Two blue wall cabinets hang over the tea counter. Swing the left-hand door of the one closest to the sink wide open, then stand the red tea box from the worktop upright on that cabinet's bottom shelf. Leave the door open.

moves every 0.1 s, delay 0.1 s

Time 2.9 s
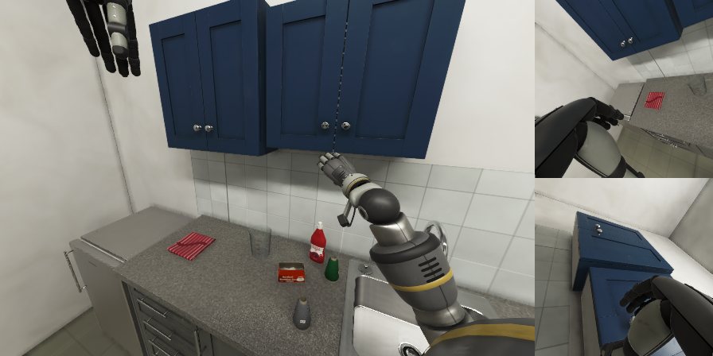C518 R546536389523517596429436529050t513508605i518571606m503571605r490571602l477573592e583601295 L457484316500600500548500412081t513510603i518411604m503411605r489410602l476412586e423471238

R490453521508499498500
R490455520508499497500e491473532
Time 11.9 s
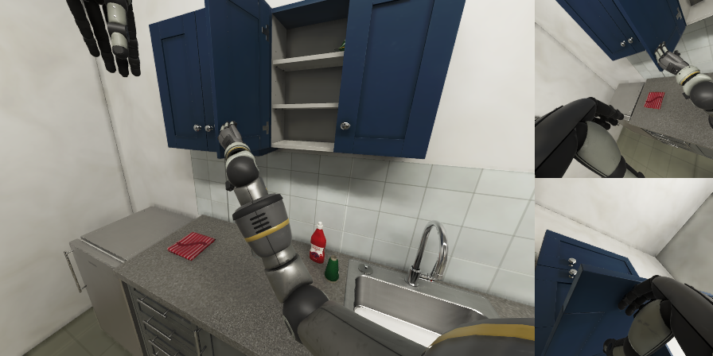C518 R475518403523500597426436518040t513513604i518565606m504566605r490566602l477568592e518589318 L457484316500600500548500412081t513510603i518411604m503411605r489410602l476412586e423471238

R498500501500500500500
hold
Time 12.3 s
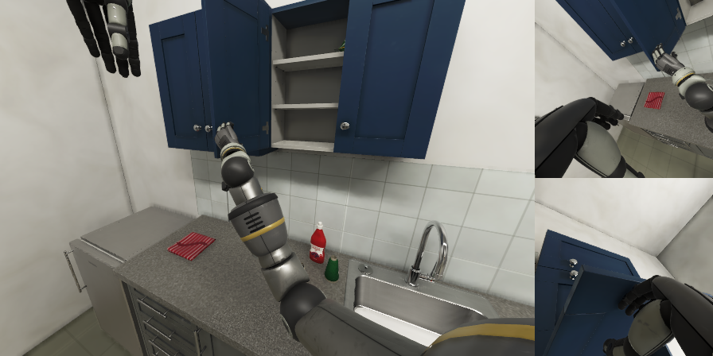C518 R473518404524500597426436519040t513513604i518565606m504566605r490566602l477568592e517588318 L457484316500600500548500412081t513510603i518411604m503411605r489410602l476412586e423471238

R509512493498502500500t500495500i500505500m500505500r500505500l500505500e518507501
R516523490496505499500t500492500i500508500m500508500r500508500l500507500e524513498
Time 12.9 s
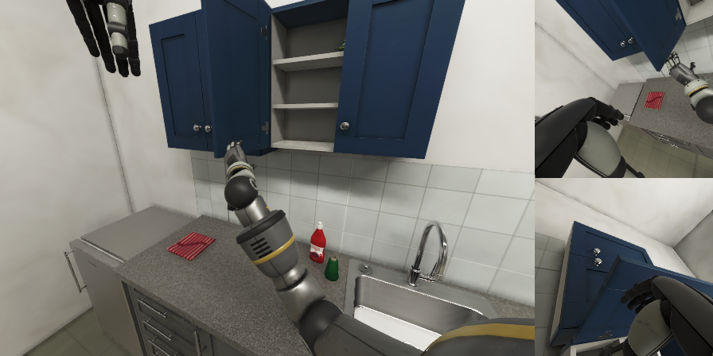C518 R483534398539511591429440537066t512500604i518579606m503578605r490579603l477578591e526596315 L457484316500600500548500412081t513510603i518411604m503411605r489410602l476412586e423471238

R511537505489515499500i500505500m500505500l500506497e500503497
R509536506489514498500l499504498e500501500
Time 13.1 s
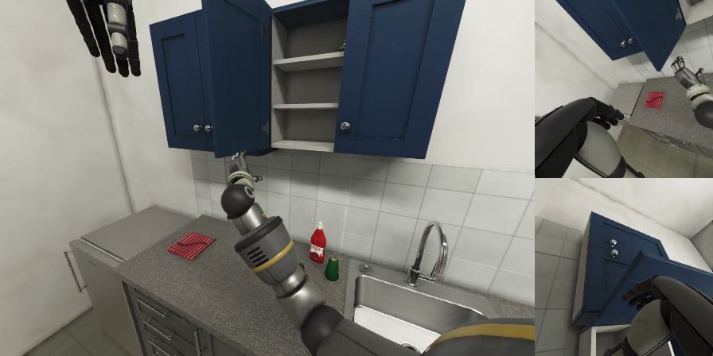C518 R486543399549518585434444550077t512494604i518583606m503584605r489584603l477581589e527598313 L457484316500600500548500412081t513510603i518411604m503411605r489410602l476412586e423471238

R509536506489514498500e495501498
R510536506489515499500e493500498
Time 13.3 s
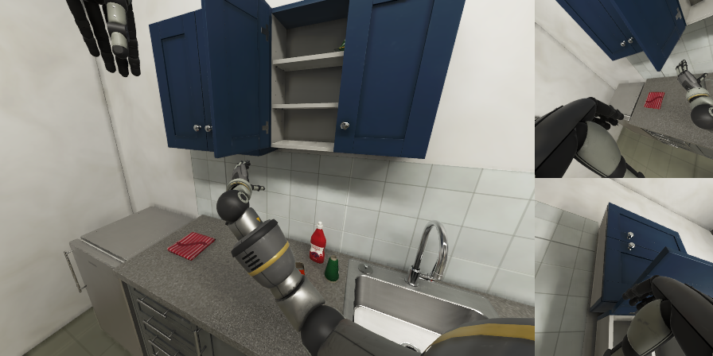C518 R488551400558524578439450561079t512494604i518585606m503585605r489585603l477583588e527598313 L457484316500600500548500412081t513510603i518411604m503411605r489410602l476412586e423471238

R509536506489515499500e498497502
R510536506489514498500e497496503
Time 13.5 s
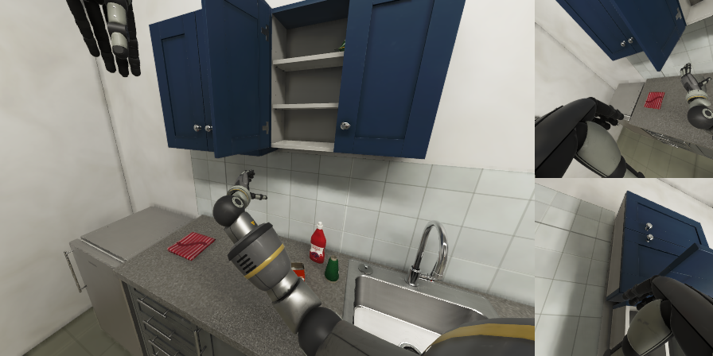C518 R491559401567529568446456572079t512494604i518585606m503585605r489585603l477583588e526598313 L457484316500600500548500412081t513510603i518411604m503411605r489410602l476412586e423471238

R511536507489514498500e496495504
R509536506489515499500e496492506
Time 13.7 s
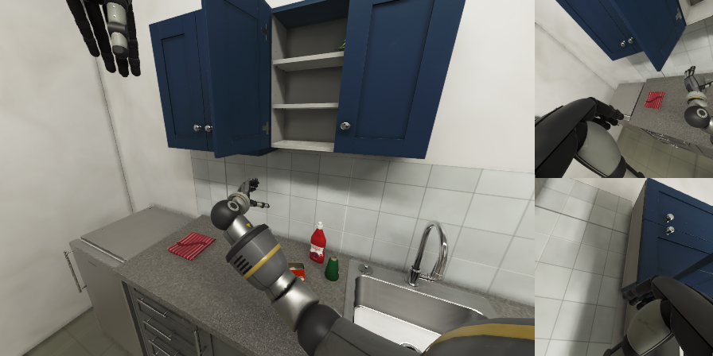C518 R493567402574534558454463581079t512494604i518585606m503585605r489585603l477583588e525597313 L457484316500600500548500412081t513510603i518411604m503411605r489410602l476412586e423471238

R510535506490515499500e493492505
R510536507489514499500e494490506
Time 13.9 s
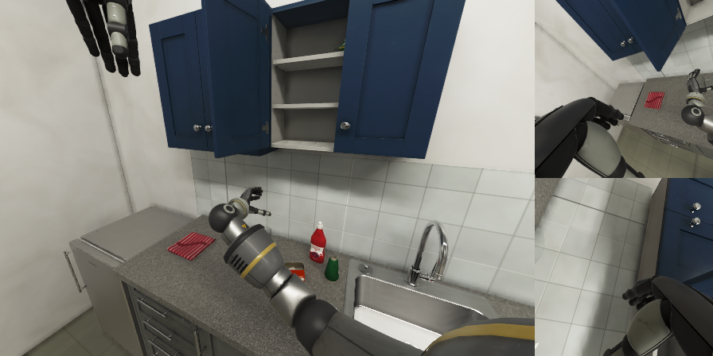C518 R496575403581537546464470588079t512494604i518585606m503585605r489585603l477583588e524596315 L457484316500600500548500412081t513510603i518411604m503411605r489410602l476412586e423471238

R510536507489514499500e492488507
R512536507489515499500
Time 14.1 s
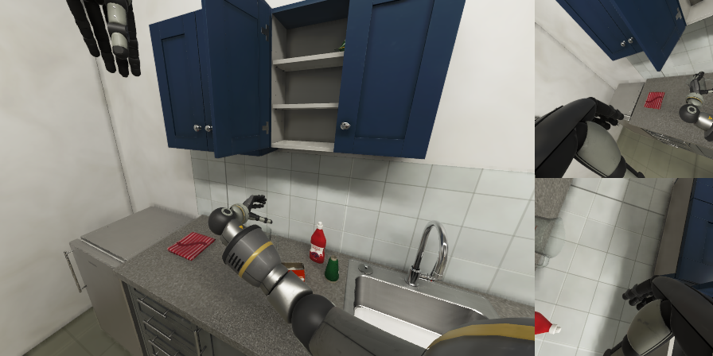C518 R498584404586539533473478594079t512494604i518585606m503585605r489585603l477583588e523594316 L457484316500600500548500412081t513510603i518411604m503411605r489410602l476412586e423471238

R511537507489514499500
R510535507490513499500
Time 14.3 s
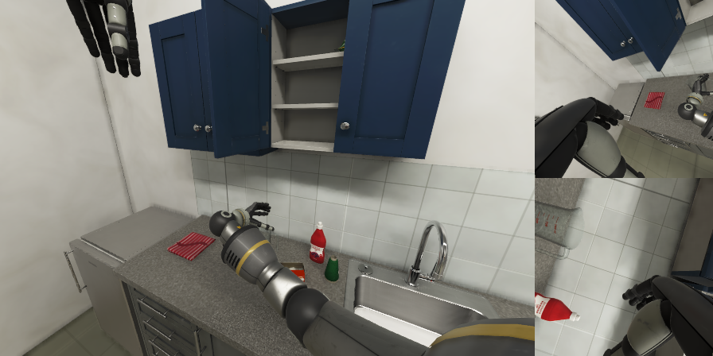C518 R501592405589541520485487598079t512494604i518585606m503585605r489585603l477583588e520591317 L457484316500600500548500412081t513510603i518411604m503411605r489410602l476412586e423471238

R509532506491512499500
R507524504493509499500
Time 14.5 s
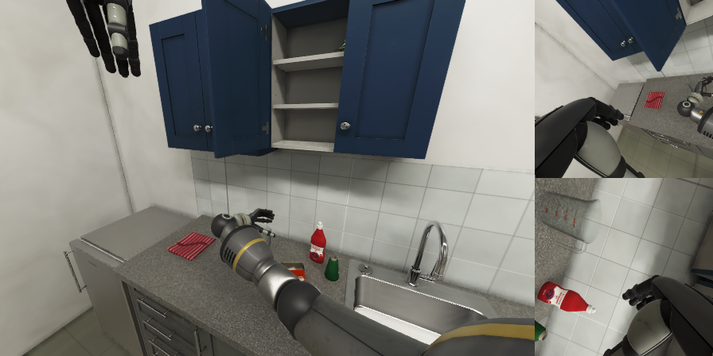C518 R503600406591541508494494600079t512494604i518585606m503585605r489585603l477583588e516587318 L457484316500600500548500412081t513510603i518411604m503411605r489410602l476412586e423471238

R505515502495506500500
R502507501
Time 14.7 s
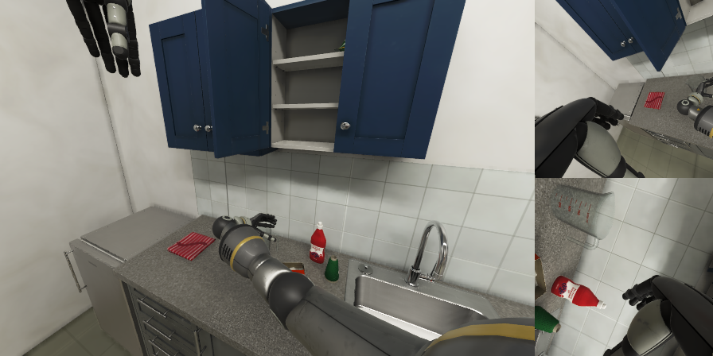C518 R505604406591540500501499600079t512494604i518585606m503585605r489585603l477583588e512583320 L457484316500600500548500412081t513510603i518411604m503411605r489410602l476412586e423471238

hold
R500500500500500500500
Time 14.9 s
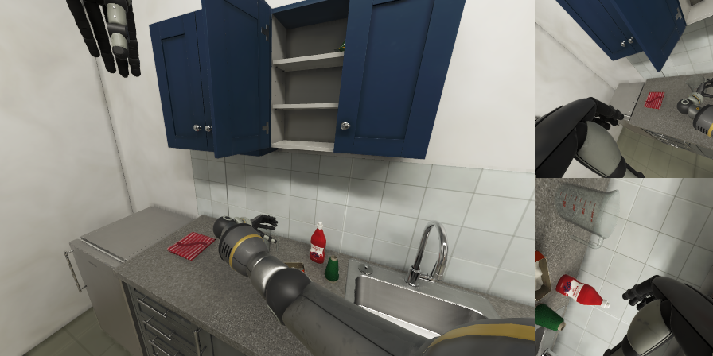C518 R505605406591541498502500600079t512494604i518585606m503585605r489585603l477583588e510581320 L457484316500600500548500412081t513510603i518411604m503411605r489410602l476412586e423471238

hold
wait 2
R500504500e500504500 L500504500e497507504
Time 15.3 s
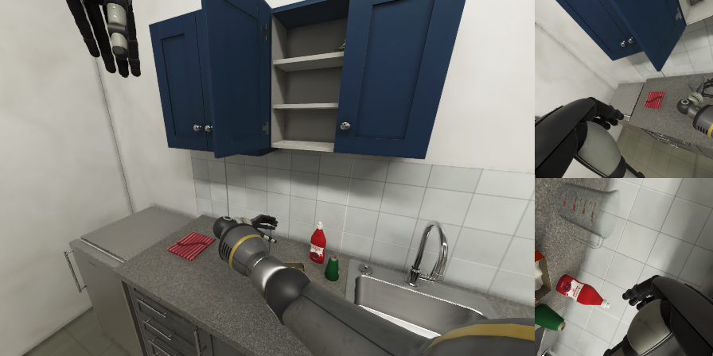C518 R505605406591541498502500600079t512494604i518585606m503585605r489585603l477583588e510581320 L457484316500600500548500412081t513510603i518411604m503411605r489410602l476412586e423471238

R500510500e500510500 L500510500e494517509
R499517501e500518500 L499517501e493525512
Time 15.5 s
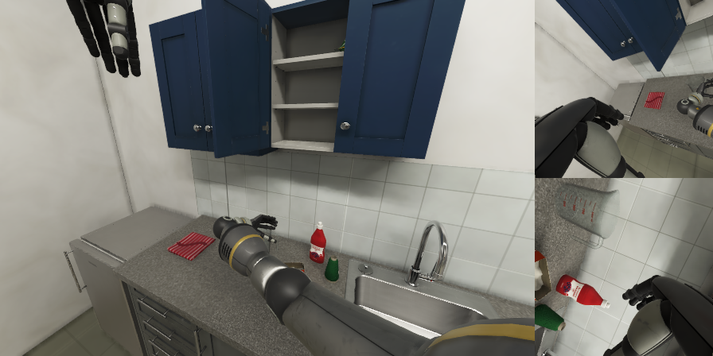C518 R505605407591541498502500600079t512494604i518585606m503585605r489585603l477583588e510581320 L457484316500600500548500412081t513510603i518411604m503411605r489410602l476412586e422472238

R499523501e500523501 L499523502e493529512
R500529500e500526501 L499528503e491531513
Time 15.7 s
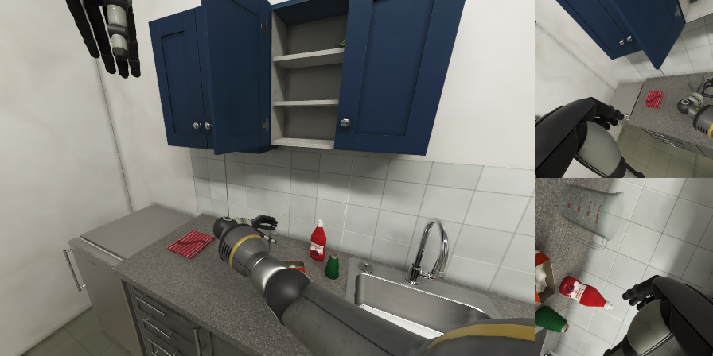C518 R505606406591541498502500600079t512494604i518585606m503585605r489585603l477583588e510581320 L457484316500600500548500412081t513510603i518411604m503411605r489410602l476412586e421474241

R501526500e500527501 L499525502499500500500e492528511
R500522501499500499500e501527501 L499521501e494525509
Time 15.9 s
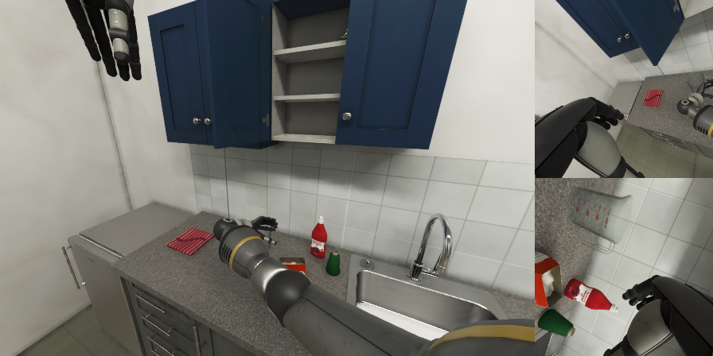C518 R505607406591541498502500600079t512494604i518585606m503585605r489585603l477583588e511582319 L458486316500600500548500412081t513510603i518411604m503411605r489410602l476412586e419476243

R500521500e502529502 L499520501e495524509
R500522500e503532502 L499521502e494525510
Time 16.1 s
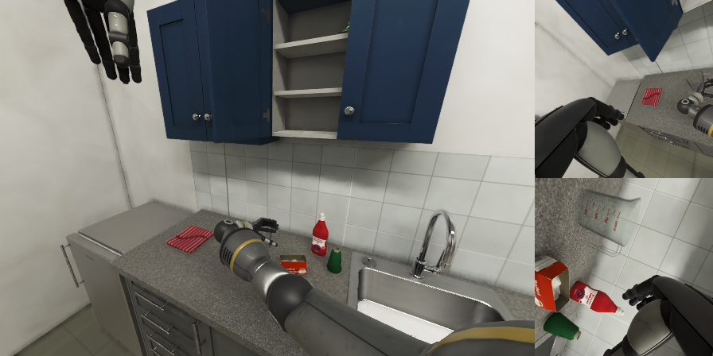C518 R506608405592540498502501600079t512494604i518585606m503585605r489585603l477583588e511584319 L458486315500600500548500412081t513510603i518411604m503411605r489410602l476412586e418477244

R500524500e503533502 L499522502e493525511
R500522500e503533503 L499521501e493525511
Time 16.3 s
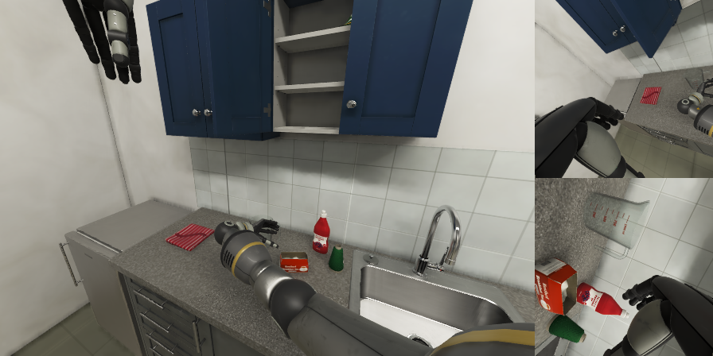C518 R507608403592540498502501600079t512494604i518585606m503585605r489585603l477583588e513586317 L459486314500600499548499412081t513510603i518411604m503411605r489410602l476412586e418478244

R500519501e504533503 L500519501500500499500e493523511
R500520500e503534503 L500520500e493524512
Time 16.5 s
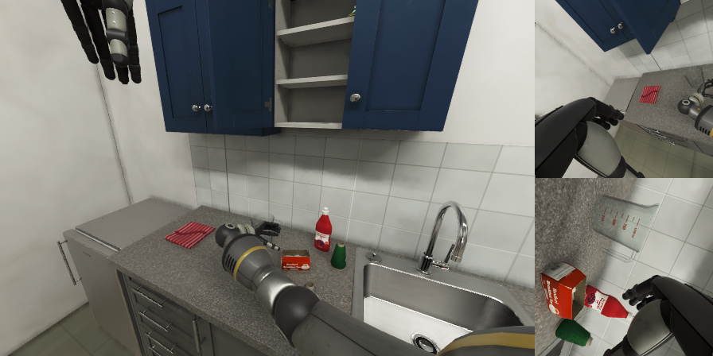C518 R508609400592540498502501600079t512494604i518585606m503585605r489585603l477583588e515589315 L460486312500600499548499412081t513510603i518411604m503411605r489410602l476412586e417479244

R500520500e503535503 L500520499e492524513
R500518500e502535503 L500519499e493524514
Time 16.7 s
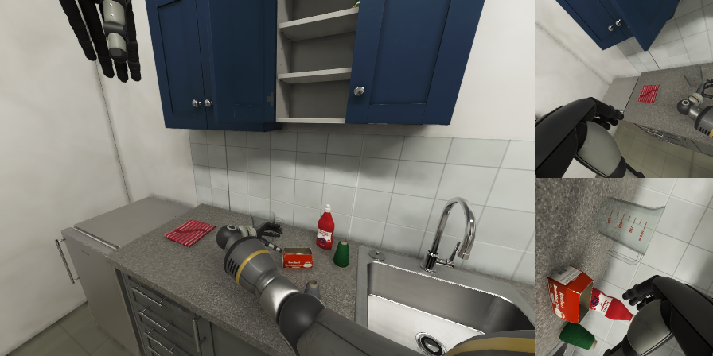C518 R510608398592540498502501600079t512494604i518585606m503585605r489585603l477583588e517592314 L461486309501600499548499412081t513510603i518411604m503411605r489410602l476412586e417480244

R500513500e502534504 L502514498e495521514
R501506500501500500500e501529504 L503508496500500501500e498517512
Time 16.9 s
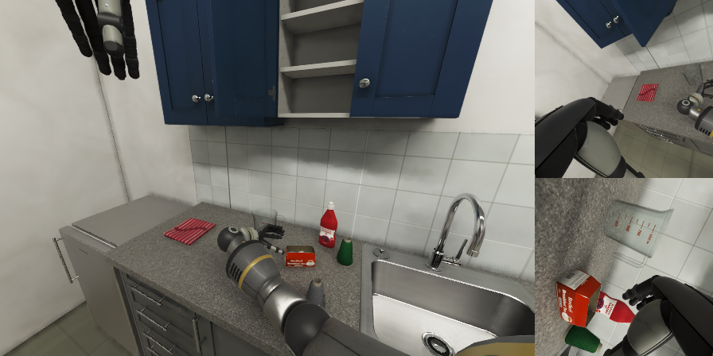C518 R512608395592540498502501600079t512494604i518585606m503585605r489585603l477583588e519595311 L463486306501600499548499412081t513510603i518411604m503411605r489410602l476412586e417480244

R501498500e500514501 L503501495501500501500e500509507
hold
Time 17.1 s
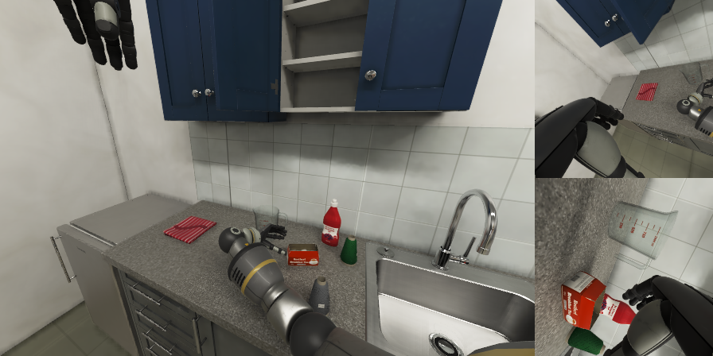C518 R513605391592540498502501600079t512494604i518585606m503585605r489585603l477583588e522598308 L465484302500600500548499412081t513510603i518411604m503411605r489410602l476412586e418480244

hold
R500503499500500500500
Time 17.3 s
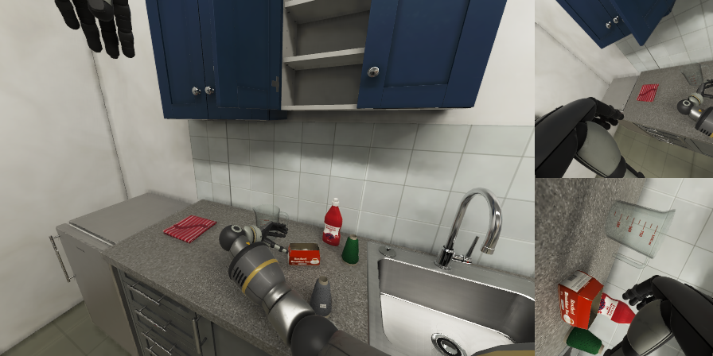C518 R514603391591540498502500600079t512494604i518585606m503585605r489585603l477583588e522598308 L466482300500600501548501412081t513510603i518411604m503411605r489410602l476412586e419479244

hold
R500502501t500499500i500501500m500501500r500501500l500503499
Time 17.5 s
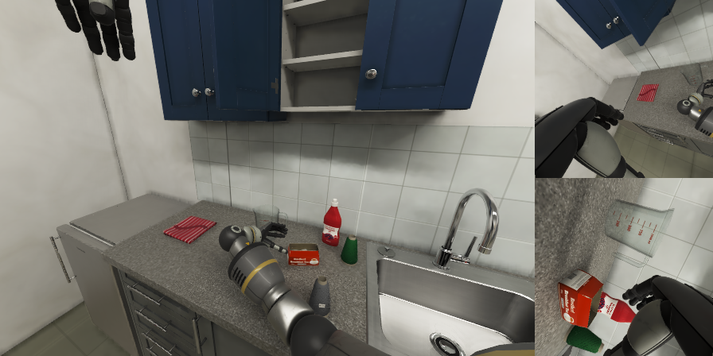C518 R513604391591540498502500600079t512494604i518585606m503585605r489585603l477583588e521598309 L466483301500600501548501412081t513510603i518411604m503411605r489410602l476412586e418480244

R500502505
R500505512
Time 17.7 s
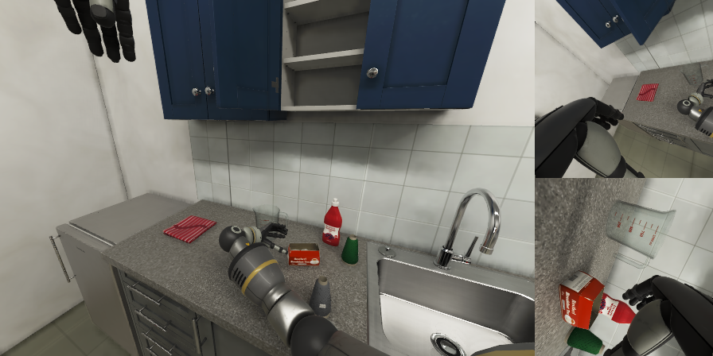C518 R514604391591540498502500600079t512493604i518585606m503585605r489585603l477583588e522598308 L466483301500600500548500412081t513510603i518411604m503411605r489410602l476412586e419480244

R501513522
R504519528
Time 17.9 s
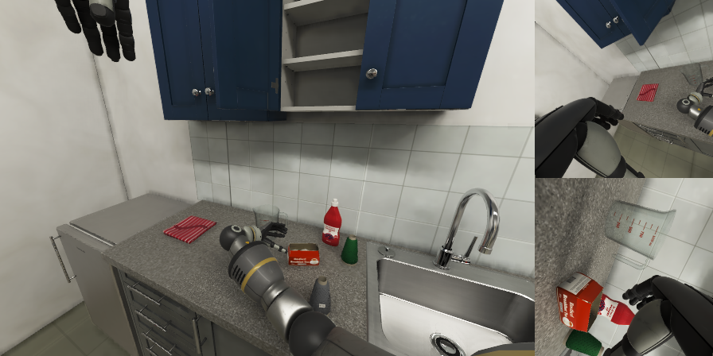C518 R513605394591540498502500600080t512493604i518585606m503586605r489586603l477585587e520596310 L466483301500600501548501412081t513510603i518411604m503411605r489410602l476412586e418480244

R511522522
R517524513
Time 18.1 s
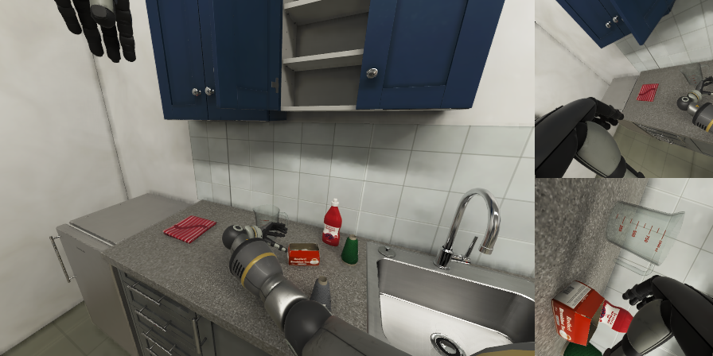C518 R514609400592540498502500600080t512493604i518585606m503586605r489586603l477585587e518591313 L466483301500600500548500412081t513510603i518411604m503411605r489410602l476412586e419480244

R520525506
R520523502
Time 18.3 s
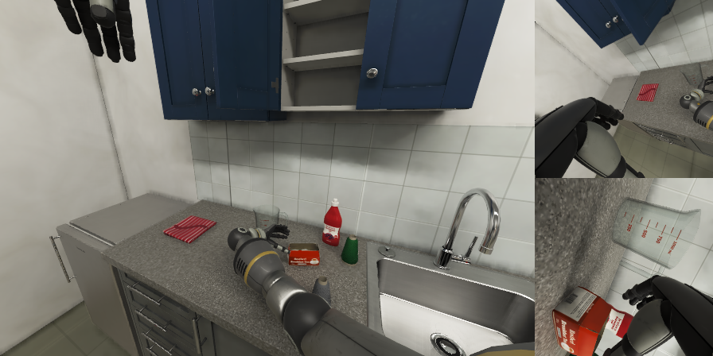C518 R518614403592540498502500600080t512493604i518585606m503586605r489586603l477585587e519590314 L466483301500600501548500412081t513510603i518411604m503411605r489410602l476412586e418480244

R518520499
R516515499t500502500m500498500l500501500
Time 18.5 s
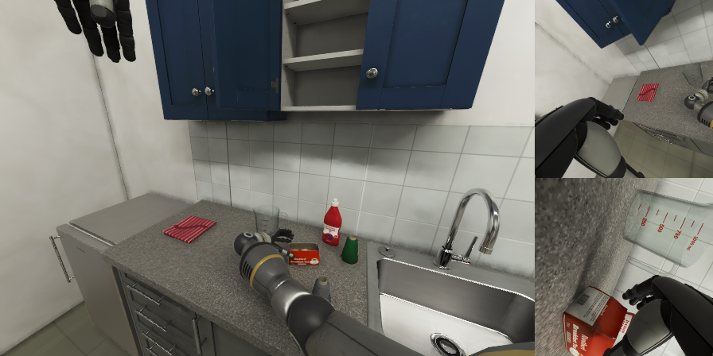C518 R522620403591540498502500600080t512493604i518585606m503586605r489586603l477585587e522592313 L466483301500600500548500412081t513510603i518411604m503411605r489410602l476412586e418480244

R512512499t500506500i500497500m500495500r500496499l500499501
R508509500i500494500r500493500l500495502
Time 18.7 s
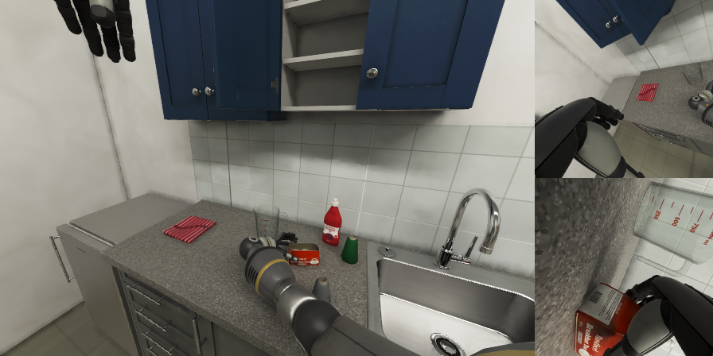C518 R526623403591540498502500600080t512493604i518585606m503586605r489586603l477586587e524594313 L466483301500600500548500412081t513510603i518411604m503411605r489410602l476412586e418480244

R505505500t500505500i500492499m500495500r500496500l500493503
Rt500505500i500506498m500495500r500495500l500497501
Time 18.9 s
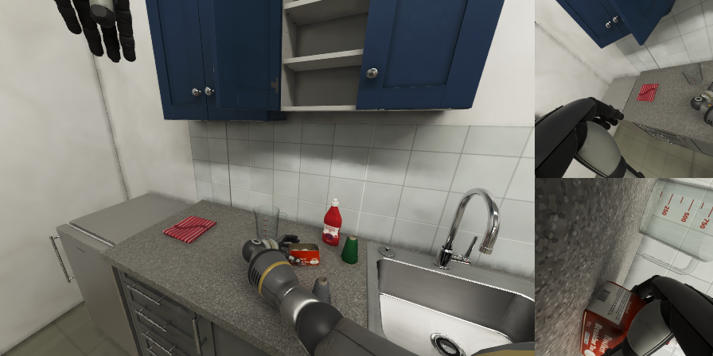C518 R528625403591541498502500600071t512498604i518581607m503582605r490582602l477584588e525594313 L466483301500600500548500412081t513510603i518411604m503411605r489410602l476412586e418480244

Rm500495500r500496500l500497502
Rt500507501i500504500m500498500
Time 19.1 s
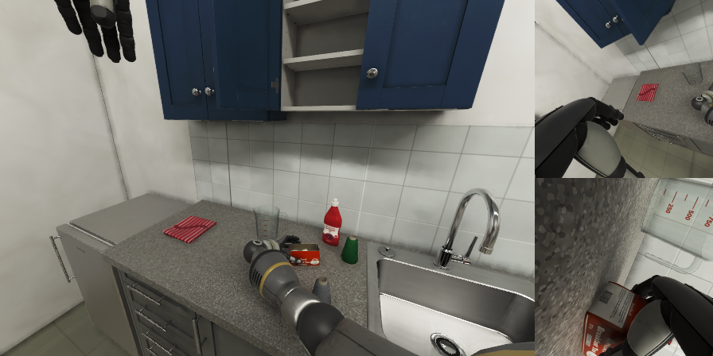C518 R529625403591540498502500600066t512500604i518578606m503579605r490580602l477580589e525595312 L466483301500600500548500412081t513510603i518411604m503411605r489410602l476412586e418480244

Rt501515500i500493502m500497500r500498500l500497502
Rt500502500i500495500r500498500l500492502
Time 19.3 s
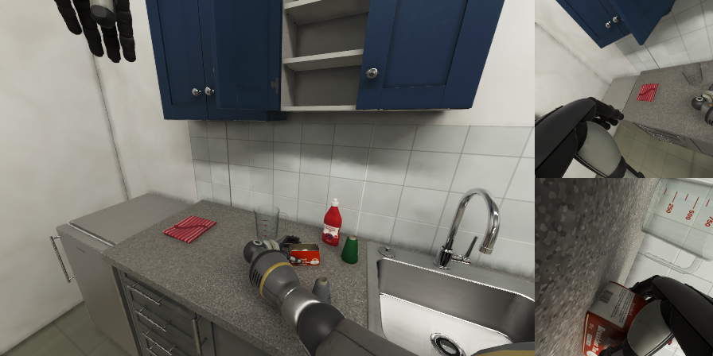C518 R529625403591540498502500600066t512503605i518586605m503577605r490577602l476579590e525595312 L466483301500600500548500412081t513510603i518411604m503411605r489410602l476412586e418480244

Rt500497499m500495500r500495500l500496501
Ri500505499m500495500l500496500
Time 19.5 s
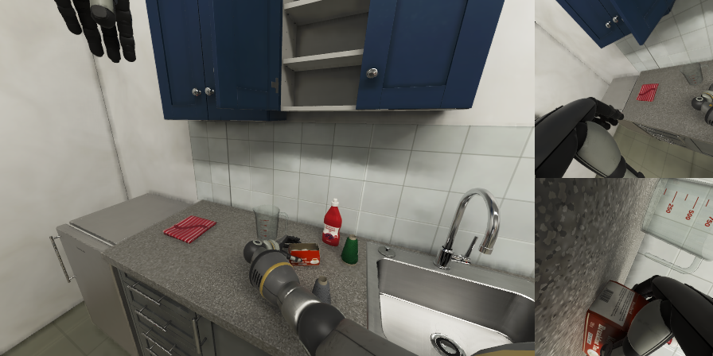C518 R529625403591540498502500600057t513508605i518580607m503575605r490576602l477576592e525595312 L466483301500600500548500412081t513510603i518411604m503411605r489410602l476412586e418480244

Rm500495500r500495500l500499499
Rt500504500i500497500m500499500r500499500l500503499
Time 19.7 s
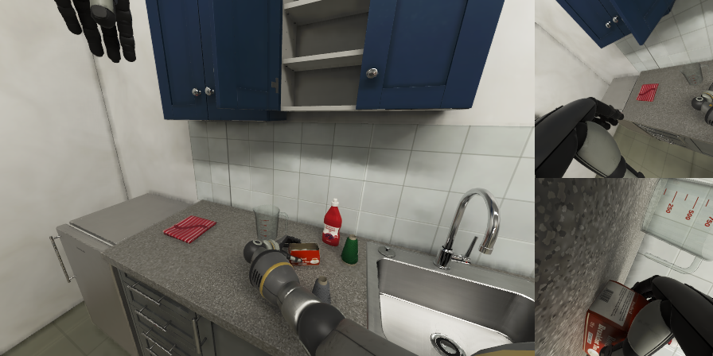C518 R529625403591540498502500600061t513504604i518582606m503573605r490573602l477571593e525595312 L466483301500600500548500412081t513510603i518411604m503411605r489410602l476412586e418480244

Rt501515500i500489501m500498500
Rt501524498i499486501m500496499
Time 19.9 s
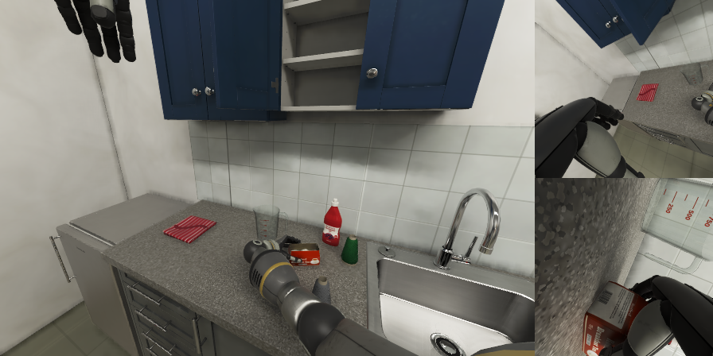C518 R529625403591540498502500600061t513504604i518583606m504571605r490571602l478569593e525595312 L466483301500600500548500412081t513510603i518411604m503411605r489410602l476412586e418480244

Rt501524497i499488500m500494499
Rt501523496i500491499m500488498r500496500l499503499
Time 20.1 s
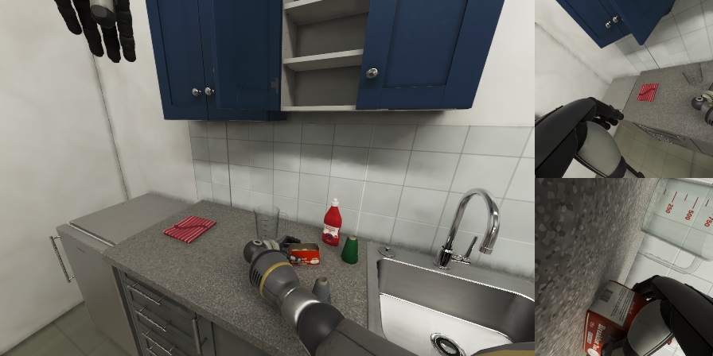C518 R529625403591540498502500600052t513510605i518575606m503573606r490572602l478570593e525595312 L466483301500600500548500412081t513510603i518411604m503411605r489410602l476412586e418480244

Ri500491499m500487498l499500499
Rm500486498r500495500l499499499
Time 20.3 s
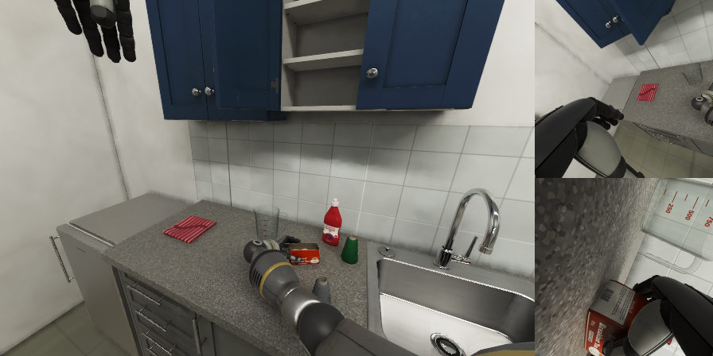C518 R529625403591540498502500600050t513511605i517573606m503573605r490572602l478571593e525595312 L466483301500600500548500412081t513510603i518411604m503411605r489410602l476412586e418480244

Rl499500499
Rr500495499l499501498
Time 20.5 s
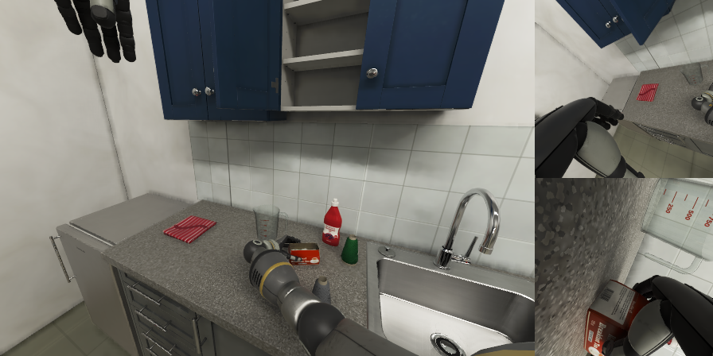C518 R528625403591540498502500600049t513511605i517573606m503573605r489571602l478568593e525595312 L466483301500600500548500412081t513510603i518411604m503411605r489410602l476412586e418480244

R500500500
R500495500
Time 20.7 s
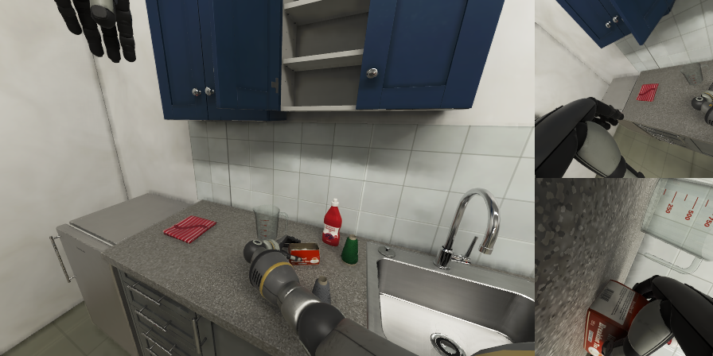C518 R528625403591540498502500600049t513511605i517573606m503572605r489571602l477568594e525595312 L466483301500600500548500412081t513510603i518411604m503411605r489410602l476412586e418480244

R500488499
R499476499t499523495m501488498
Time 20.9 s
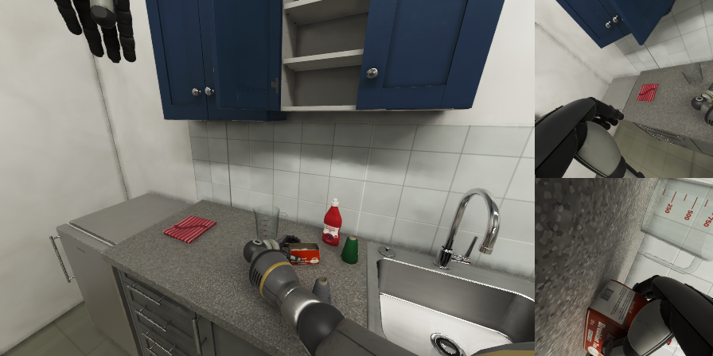C518 R528624403591540498502500600049t514510605i517573606m503572605r489570602l477569592e526595312 L466483301500600500548500412081t513510603i518411604m503411605r489410602l476412586e418480244

R497467497
R495460494 L500500499
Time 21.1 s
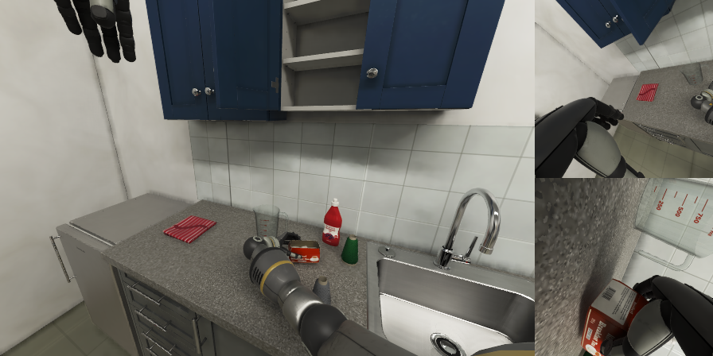C518 R528620403591540498502500600049t515510605i517573606m503572605r489570602l477569591e527595312 L466483301500600500548500412081t513510603i518411604m503411605r489410602l476412586e418480244

R494457492
R494454492t497523495
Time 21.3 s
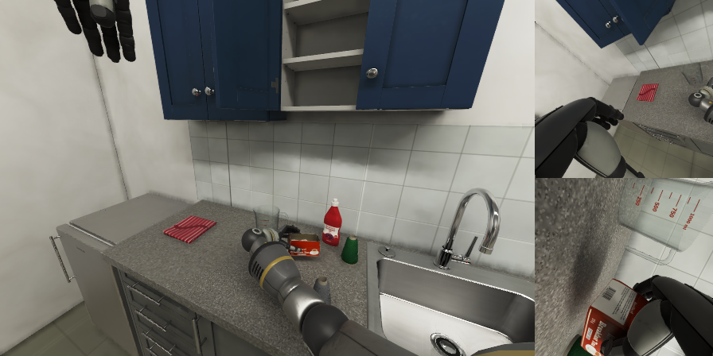C518 R527611402591541498502500600049t515511605i517572606m504572605r489570602l477569591e527596312 L466483301500600500548500412081t513510603i518411604m503411605r489410602l476412586e418480244

R494454492
R494457492
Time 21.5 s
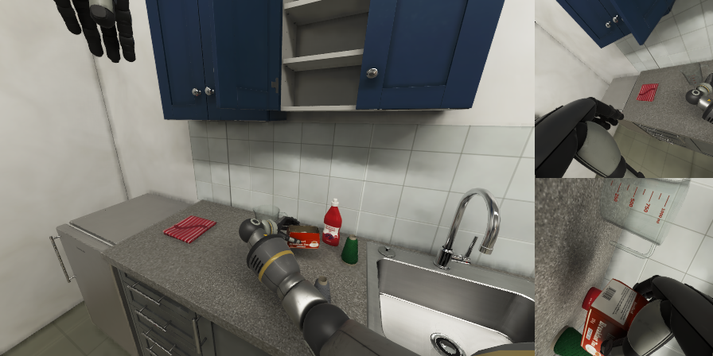C518 R526601400591541498502500600049t514511604i517572606m504572605r489570602l477569591e528595313 L466483301500600500548500412081t513510603i518411604m503411605r489410602l476412586e418480244

R494462492
R495473494
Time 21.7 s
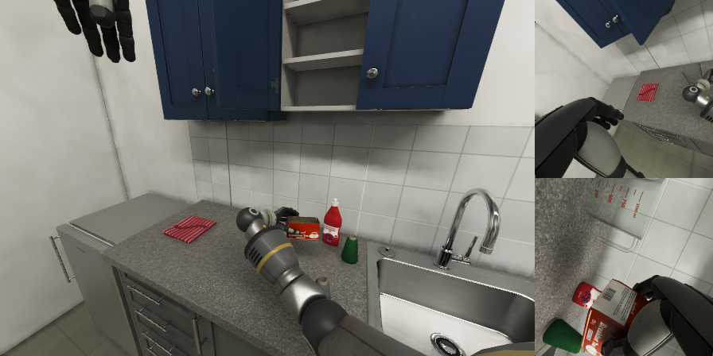C518 R525591398591541498502500600049t513510604i517572606m504572605r489570602l477569591e527593314 L466483301500600500548500412081t513510603i518411604m503411605r489410602l476412586e418480244

R497483497
R499493499
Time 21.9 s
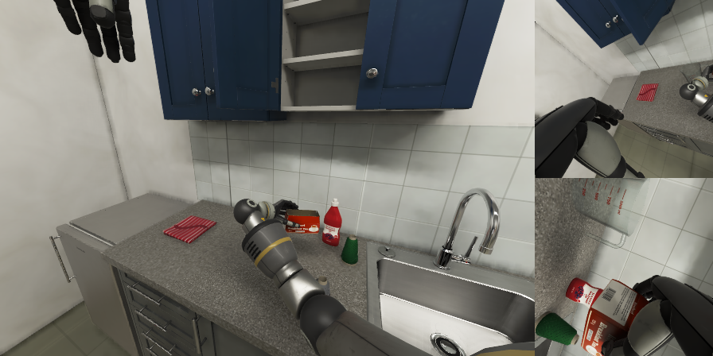C518 R524585397591541498502500600049t513510604i517572606m504572605r489570602l477569591e526592315 L466483301500600500548500412081t513510603i518411604m503411605r489410602l476412586e418480244

hold
R500500500
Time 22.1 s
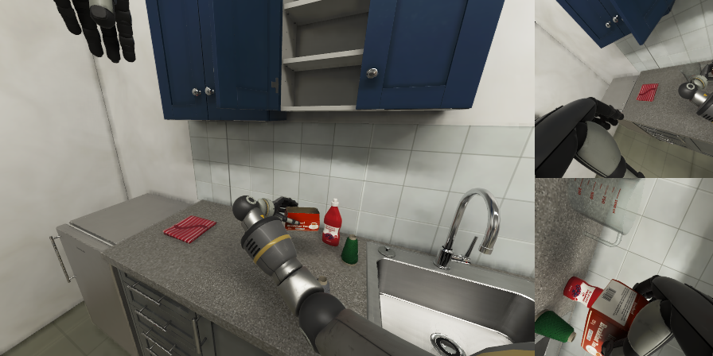C518 R523583396591541498502500600049t513510604i517572606m504572605r489570602l477569591e526591315 L466483301500600500548500412081t513510603i518411604m503411605r489410602l476412586e418480244

hold
R500499500t497523495i501492500r501496500
R500494499e500495499 L501495498e502497499
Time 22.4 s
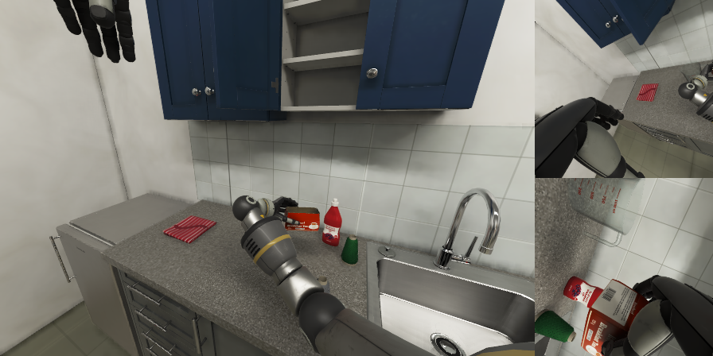C518 R523583396591540498502500600049t513510604i517572606m504572605r489570602l477569591e526591315 L466483301500600500548500412081t513510603i518411604m503411605r489410602l476412586e418480244

R500486499501500501500e498486497 L502488496e504492497
R501479499e497476494 L503482495501500501500e506486494
